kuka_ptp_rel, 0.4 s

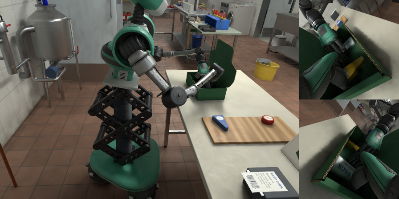R joints 49 18 -45 89 66 -77 -55, 495 29 798, 14 2 -99, -13 99 1, 66, tips 15 6 124, 21 88 126, 4 87 125, -12 87 122, -28 89 109. L joints 32 39 -25 103 71 -78 -55, 491 156 799, 14 2 -99, -14 99 0, 53, tips 15 -13 125, 21 -81 125, 4 -80 125, -13 -80 122, -28 -82 109. Torso joints 214. Base. Camera 145 -1168 1402, -1 87 -49, 100 2 3

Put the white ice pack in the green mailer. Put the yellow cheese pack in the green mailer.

R: PTP_REL {A1 1.12, A2 0.12, A3 0.50, A4 1.56, A5 0.45, A6 -1.66, A7 1.70}
R: GRIP(65.6)
L: PTP_REL {A1 0.36, A2 0.26, A3 0.24, A4 0.74, A5 0.30, A6 -0.61, A7 0.71}
L: GRIP(54.5)
L: SET_thumb({thumb_x -0.1, thumb_y -1.0, thumb_z 0.0})
